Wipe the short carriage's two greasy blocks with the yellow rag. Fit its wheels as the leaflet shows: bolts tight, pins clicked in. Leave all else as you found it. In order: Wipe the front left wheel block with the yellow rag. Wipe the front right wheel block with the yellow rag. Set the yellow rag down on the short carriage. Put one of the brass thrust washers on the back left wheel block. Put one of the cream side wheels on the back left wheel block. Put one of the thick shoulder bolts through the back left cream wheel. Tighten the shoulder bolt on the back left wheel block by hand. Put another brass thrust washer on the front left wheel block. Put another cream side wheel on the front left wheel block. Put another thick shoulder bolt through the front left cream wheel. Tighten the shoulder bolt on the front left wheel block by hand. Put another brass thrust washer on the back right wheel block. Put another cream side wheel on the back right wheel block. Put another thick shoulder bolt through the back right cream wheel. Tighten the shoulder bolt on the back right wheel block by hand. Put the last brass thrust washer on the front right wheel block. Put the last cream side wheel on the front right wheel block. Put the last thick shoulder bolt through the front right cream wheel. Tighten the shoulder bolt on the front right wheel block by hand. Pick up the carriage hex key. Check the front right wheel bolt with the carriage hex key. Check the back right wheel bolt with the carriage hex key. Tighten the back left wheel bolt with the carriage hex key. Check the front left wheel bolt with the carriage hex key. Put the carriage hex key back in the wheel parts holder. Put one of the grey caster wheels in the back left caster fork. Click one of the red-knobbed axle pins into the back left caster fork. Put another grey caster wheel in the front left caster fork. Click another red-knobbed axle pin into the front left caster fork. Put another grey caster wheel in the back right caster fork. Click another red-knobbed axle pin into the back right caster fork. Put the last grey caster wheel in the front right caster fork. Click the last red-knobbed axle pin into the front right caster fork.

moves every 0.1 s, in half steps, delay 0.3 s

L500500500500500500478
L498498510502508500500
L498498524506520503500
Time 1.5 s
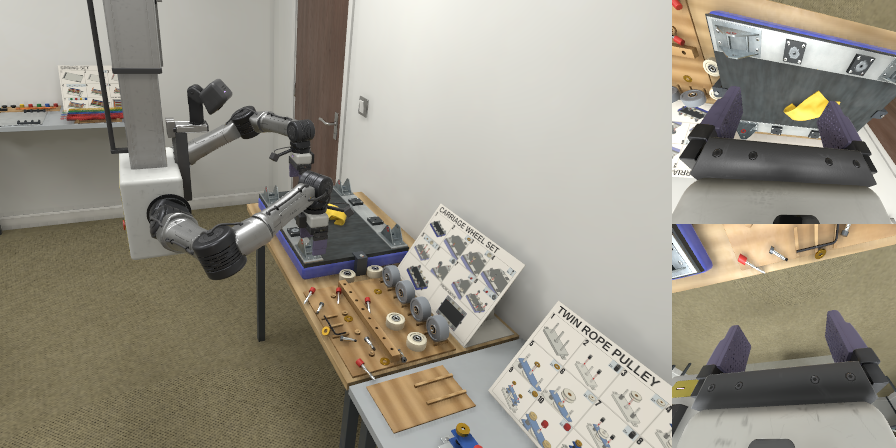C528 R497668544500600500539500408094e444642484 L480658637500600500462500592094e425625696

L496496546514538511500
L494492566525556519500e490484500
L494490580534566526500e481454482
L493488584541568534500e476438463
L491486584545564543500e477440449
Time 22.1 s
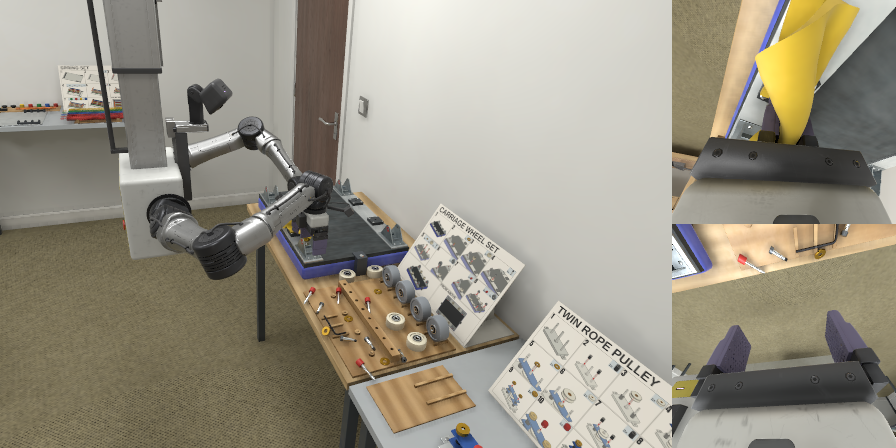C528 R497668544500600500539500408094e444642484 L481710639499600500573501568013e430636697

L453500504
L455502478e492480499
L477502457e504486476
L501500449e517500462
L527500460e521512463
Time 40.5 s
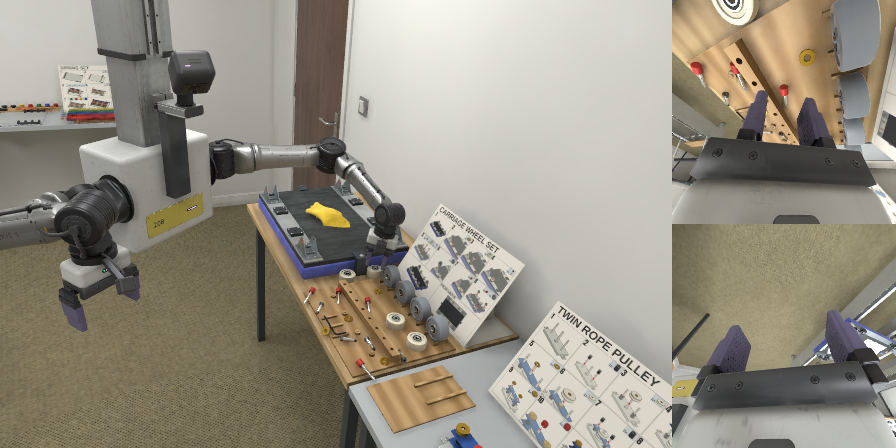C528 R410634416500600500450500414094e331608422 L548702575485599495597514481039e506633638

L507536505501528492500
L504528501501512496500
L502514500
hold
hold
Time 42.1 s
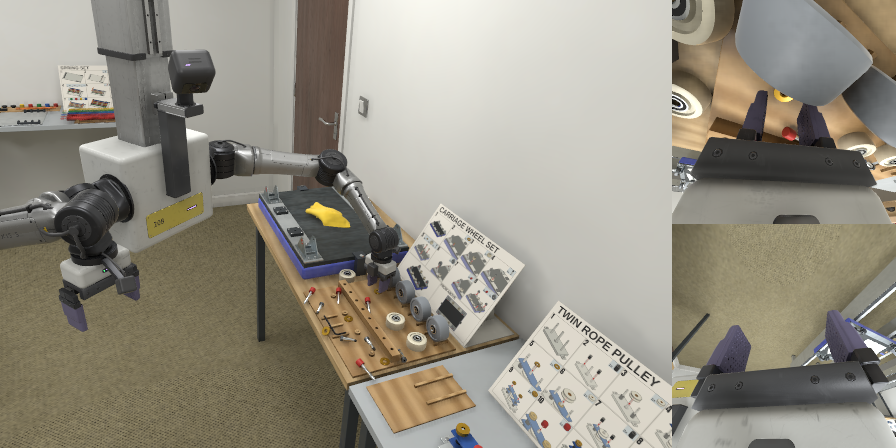C528 R410634416500600500450500414094e331608422 L553726577500600500568500426039e507643633

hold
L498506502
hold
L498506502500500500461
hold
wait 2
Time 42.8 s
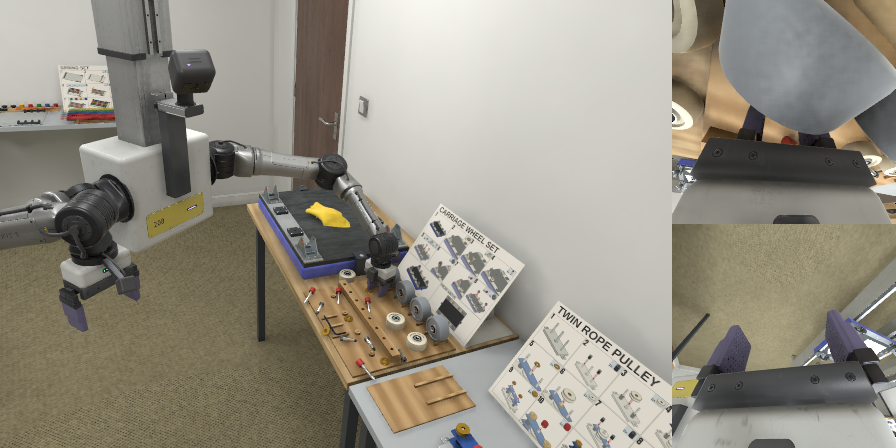C528 R410634416500600500450500414094e331608422 L553730577500600500568500426040e507645632

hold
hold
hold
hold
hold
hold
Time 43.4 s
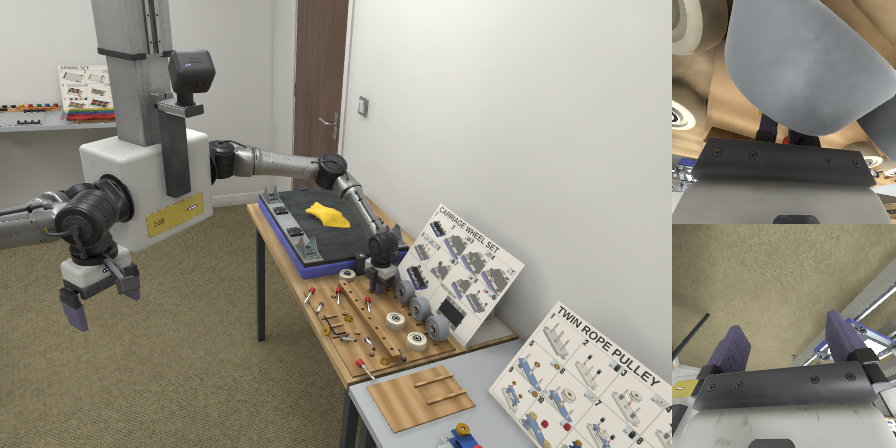C528 R410634416500600500450500414094e331608422 L553730577500600500568501426012e507645632

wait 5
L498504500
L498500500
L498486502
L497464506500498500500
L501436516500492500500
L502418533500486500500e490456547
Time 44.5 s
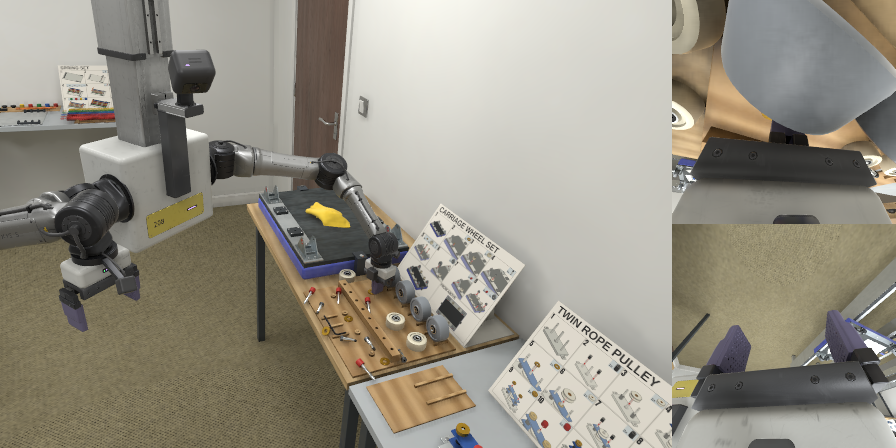C528 R410634416500600500450500414094e331608422 L553730577500600500568500426000e507645632

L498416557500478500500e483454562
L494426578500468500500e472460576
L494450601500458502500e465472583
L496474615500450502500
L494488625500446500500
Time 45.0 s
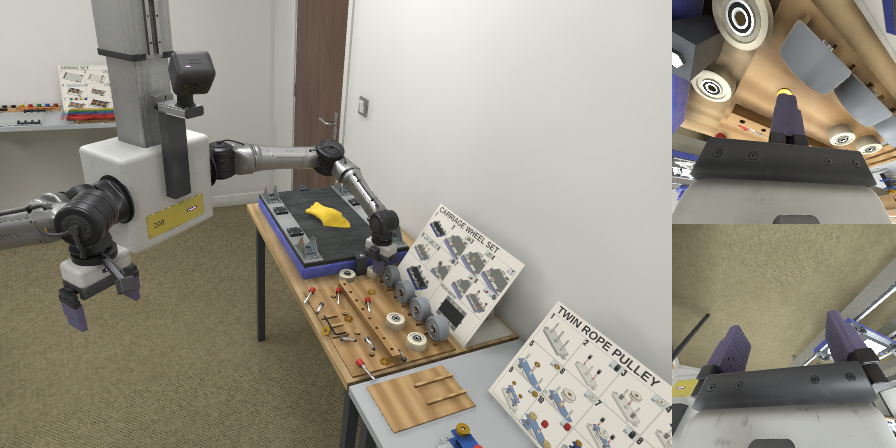C528 R410634416500600500450500414094e331608422 L552713584500600500575500434000e505636643

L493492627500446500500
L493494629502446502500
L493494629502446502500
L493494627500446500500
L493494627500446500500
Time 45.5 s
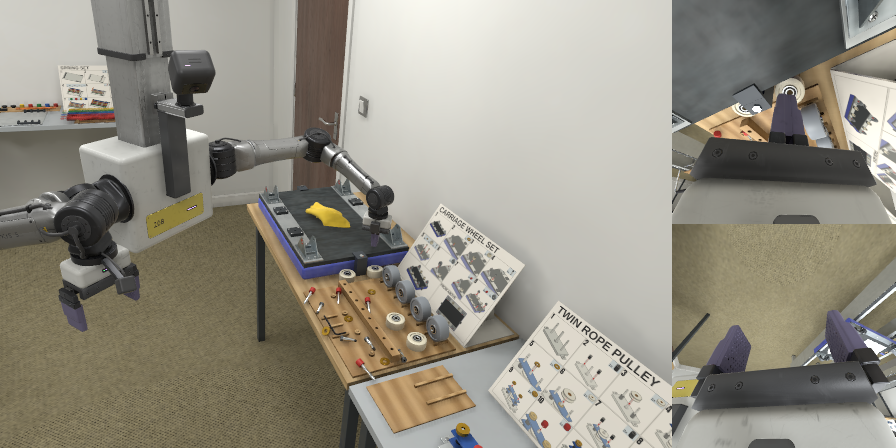C528 R410634416500600500450500414094e331608422 L551705618500600500598500479000e492633666

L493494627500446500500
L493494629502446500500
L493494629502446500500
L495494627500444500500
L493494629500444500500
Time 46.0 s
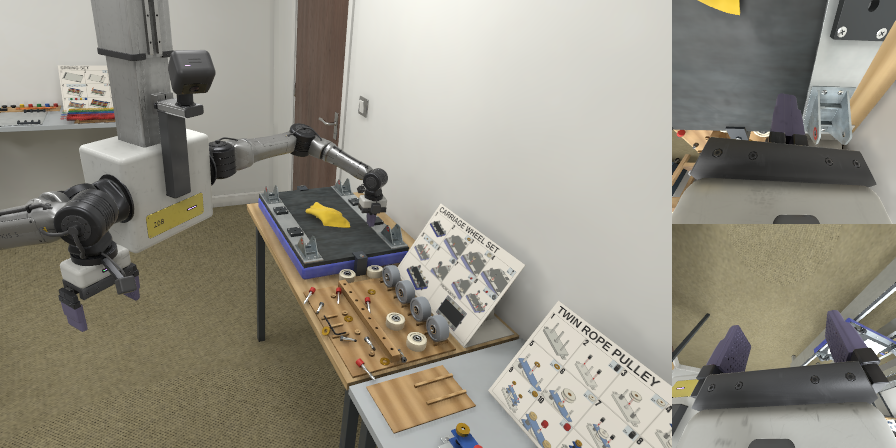C528 R410634416500600500450500414094e331608422 L549703649500600499597501524000e477634681

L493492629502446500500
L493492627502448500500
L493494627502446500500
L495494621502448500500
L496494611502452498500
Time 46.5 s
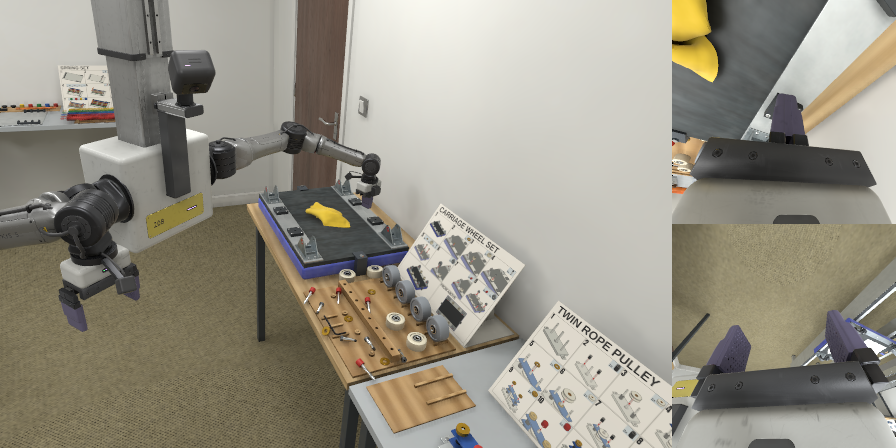C528 R410634416500600500450500414094e331608422 L547701688499600500569501573000e468635688

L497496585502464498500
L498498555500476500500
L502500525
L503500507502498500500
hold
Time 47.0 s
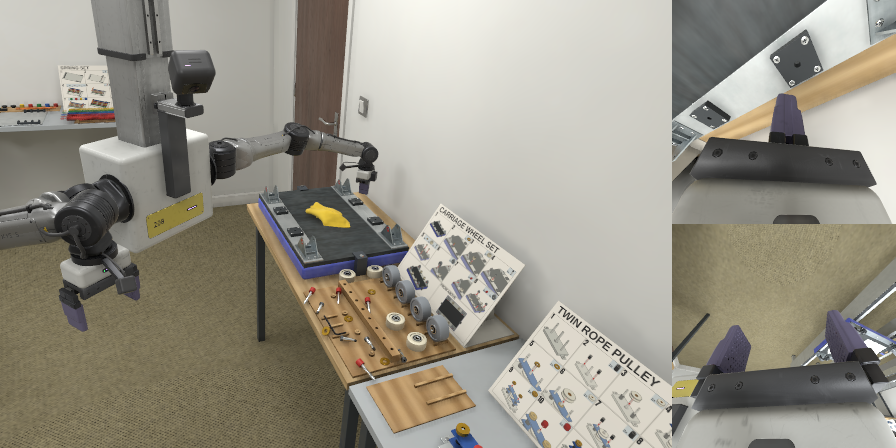C528 R410634416500600500450500414094e331608422 L545699716500600500533500594000e471635686

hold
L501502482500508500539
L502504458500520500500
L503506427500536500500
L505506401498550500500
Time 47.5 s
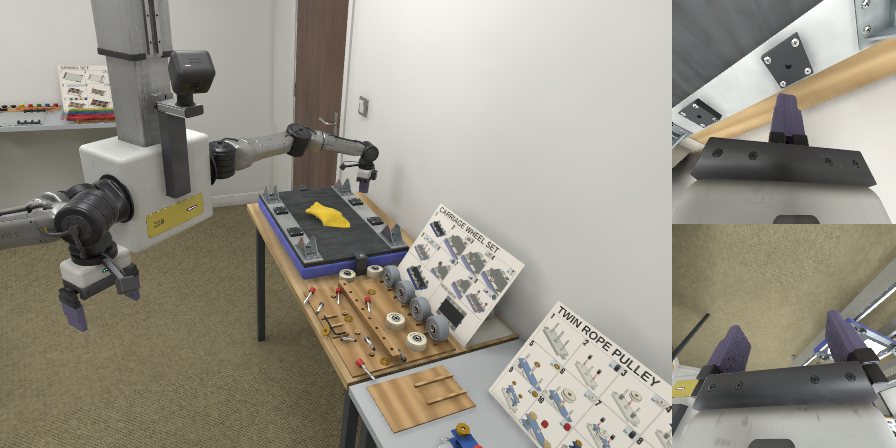C528 R410634416500600500450500414094e331608422 L546700718499600500530500595000e473636685

L509506384498558500500
L508508377500562500500
L508508374500564500500
L507508373498562500500
L506508375498562502500
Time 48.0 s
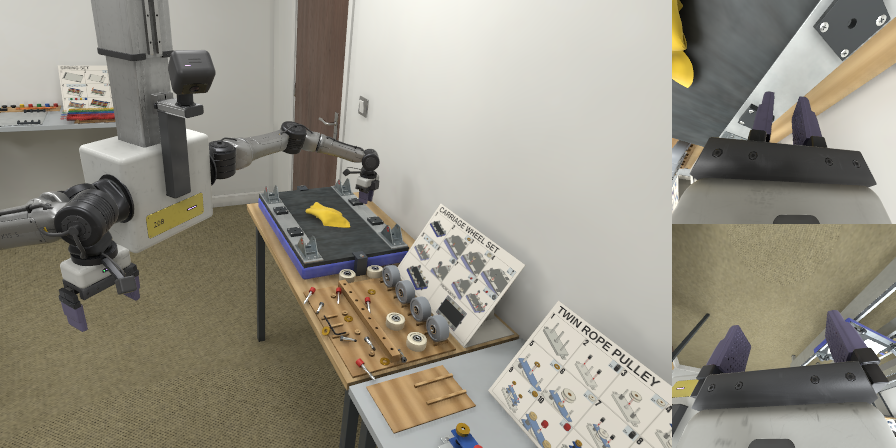C528 R410634416500600500450500414094e331608422 L547701694500600500567500575030e468635688

L508508375500562502500
L508508374500562500500
L508508374498564500500
L506508375498564500500e548500460
L506508375500562500500e551496454
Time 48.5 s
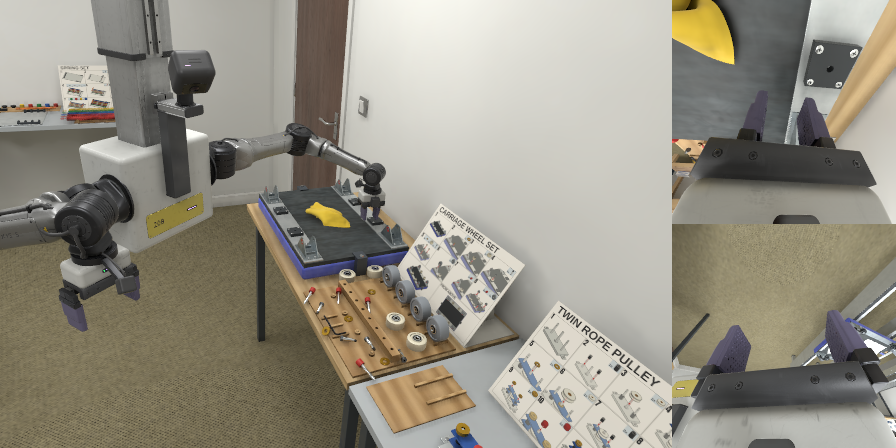C528 R410634416500600500450500414094e331608422 L549703660499600501597500525039e473635685

L508508375500562500500
L508508374498562500500
L507508373498562500500
L506508375500562500500
L508510375500562500500
